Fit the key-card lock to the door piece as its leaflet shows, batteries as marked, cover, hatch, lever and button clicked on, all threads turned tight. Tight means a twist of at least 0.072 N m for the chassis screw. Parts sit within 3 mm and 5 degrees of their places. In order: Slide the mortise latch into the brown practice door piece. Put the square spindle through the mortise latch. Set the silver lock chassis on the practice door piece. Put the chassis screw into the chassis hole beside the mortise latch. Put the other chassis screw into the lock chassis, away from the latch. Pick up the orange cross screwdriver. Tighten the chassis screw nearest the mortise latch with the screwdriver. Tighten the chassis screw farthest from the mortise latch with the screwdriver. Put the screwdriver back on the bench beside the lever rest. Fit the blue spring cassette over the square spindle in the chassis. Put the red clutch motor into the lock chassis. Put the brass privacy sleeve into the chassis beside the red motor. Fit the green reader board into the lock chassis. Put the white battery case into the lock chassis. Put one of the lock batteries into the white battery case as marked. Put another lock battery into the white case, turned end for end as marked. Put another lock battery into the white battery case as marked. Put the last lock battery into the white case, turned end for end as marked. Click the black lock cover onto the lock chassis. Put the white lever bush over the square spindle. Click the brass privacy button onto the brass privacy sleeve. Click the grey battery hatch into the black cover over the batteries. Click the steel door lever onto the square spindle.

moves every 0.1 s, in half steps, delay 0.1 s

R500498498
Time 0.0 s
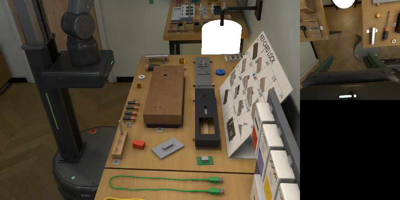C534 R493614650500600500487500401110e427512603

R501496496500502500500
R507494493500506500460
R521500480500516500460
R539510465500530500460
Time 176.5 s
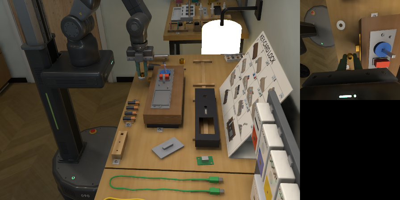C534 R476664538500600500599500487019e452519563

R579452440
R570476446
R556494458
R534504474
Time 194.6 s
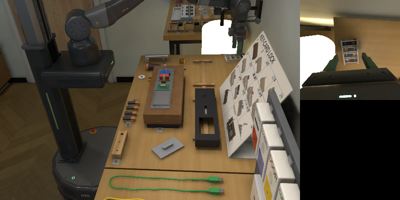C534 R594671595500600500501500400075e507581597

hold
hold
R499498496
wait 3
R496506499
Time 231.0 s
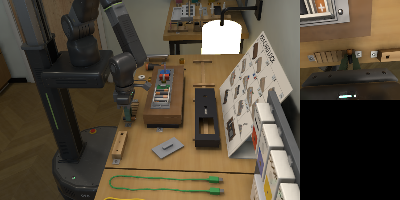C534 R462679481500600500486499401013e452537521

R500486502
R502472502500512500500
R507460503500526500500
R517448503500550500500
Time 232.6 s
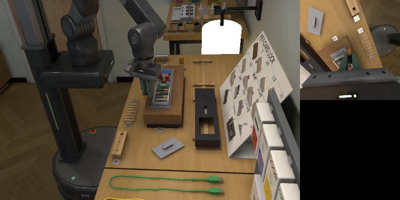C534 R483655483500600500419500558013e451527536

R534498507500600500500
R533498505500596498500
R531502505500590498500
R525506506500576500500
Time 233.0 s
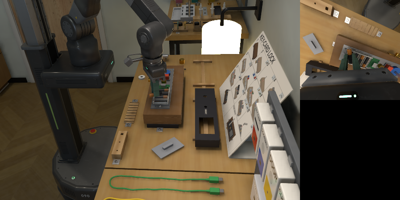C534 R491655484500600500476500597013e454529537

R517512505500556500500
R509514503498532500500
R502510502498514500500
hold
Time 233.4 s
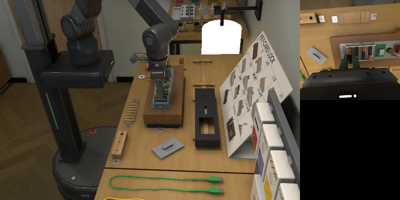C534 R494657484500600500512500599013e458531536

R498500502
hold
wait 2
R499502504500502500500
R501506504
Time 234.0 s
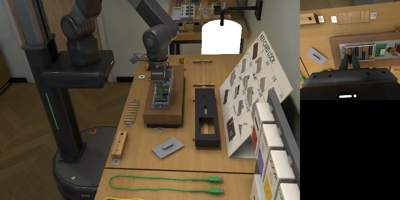C534 R494658484500600500512500599013e458531536

R500508502
R498508502
R498508502
R498508502
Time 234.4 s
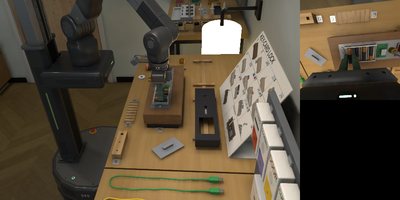C534 R495660484500600500513500599013e459532535

R498508502
R496508503
R498506502
hold
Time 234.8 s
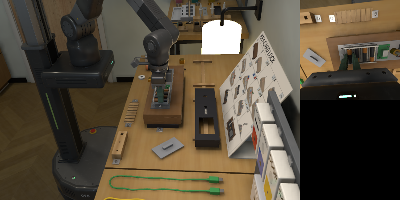C534 R495662484500600500513500599013e460533535

R498498502
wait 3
R498498502500500500510
R498498502500500500503
R498496502
R498494502
R498490502
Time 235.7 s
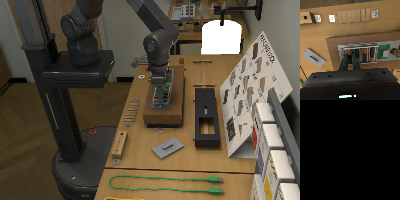C534 R495662484500600500513500599016e460534534

R498486502
R500484502
R502484502500496500500
R508484499500488498540
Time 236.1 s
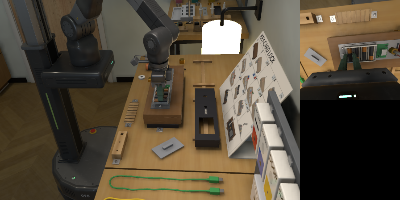C534 R495660484500600500513500599016e459532535

R523480494500472498540
R543482491500452500540
R563488487500432500540
R574496484500418500540
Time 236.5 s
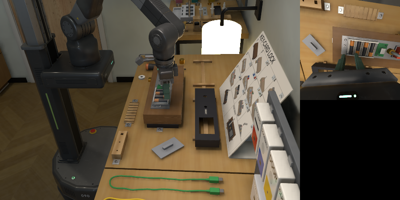C534 R500657483500600500493500600028e460533536

R580502481500410500540
R584508480500406500528
R584516480500406500500
R580524481500410498500
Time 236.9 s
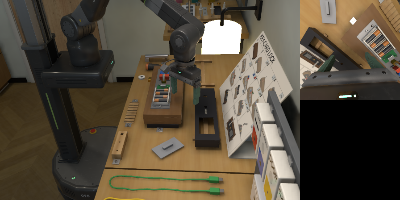C534 R519658477500600500428499569096e469541533

R572530482500418498500
R559530486500432498500
R539526491498454500500
R522516496498474498500
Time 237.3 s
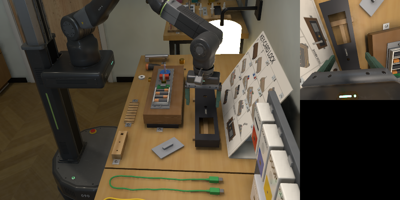C534 R534664474500600500402500521096e479553530

R508506499500488498500
hold
hold
R498498502
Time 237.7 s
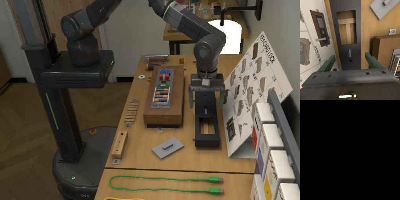C534 R536666473500600500401500513096e481557529

R498502502
R499510504
R499522504
R498534502
R498536502
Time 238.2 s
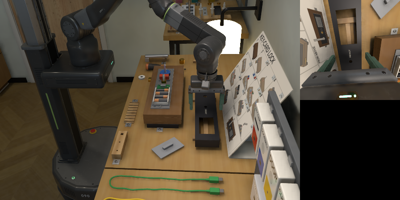C534 R536668473500600500401500513096e482558529

R498526502
R498514502
R498504502
hold
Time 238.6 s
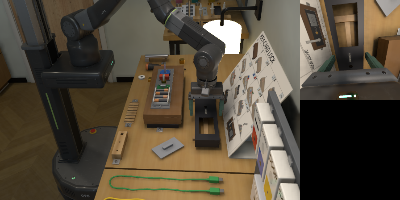C534 R536675473500600500401500513096e484561528

R498498502500500500473
hold
hold
hold
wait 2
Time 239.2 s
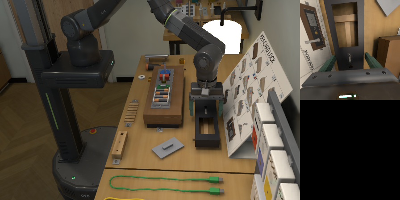C534 R536675473500600500401500513093e484561528

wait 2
R498494502
R496484503
R491466510
R481448519
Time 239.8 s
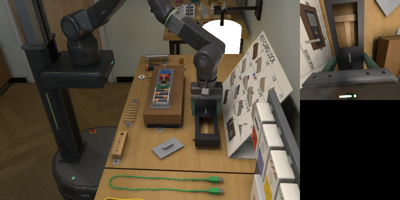C534 R536674473500600500401500513080e483561528

R465432536
R452422553
R438422567
R429426575
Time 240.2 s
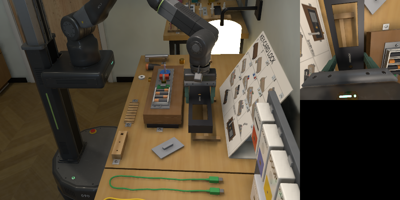C534 R529661480501600500401501513080e476547534

R424434580
R423444584
R421460586
R421474584
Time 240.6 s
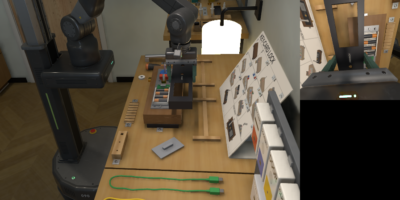C534 R514648497501600500401501513080e462529546

R431492572
R448504555
R469512534
R485510517
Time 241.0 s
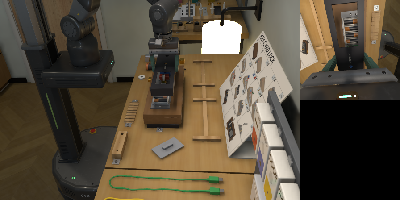C534 R500646512500600500401500513080e452520556

hold
hold
hold
hold
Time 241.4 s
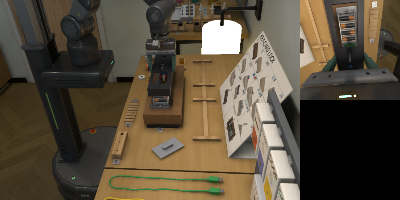C534 R498647514500600500401500513080e452520556

R498502500
R498504500
R498506500
R498508502
R496508503
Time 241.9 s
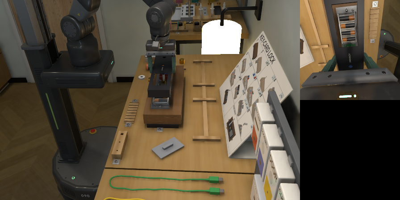C534 R498648513500600500401500513080e453521556

R498508502
R498508500
R498510500
R498510502
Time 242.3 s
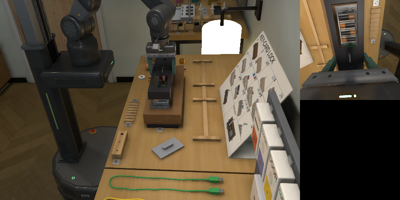C534 R498650514500600500401500513080e454522555

R498510502
R498508502
R498508500
R498508500
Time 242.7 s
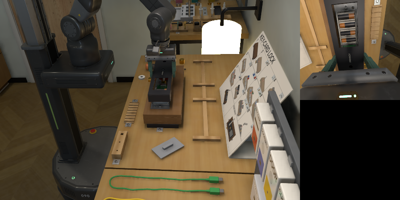C534 R498653514500600500401500513080e456523554

R498508502
R498508502
R498508502
R498510500
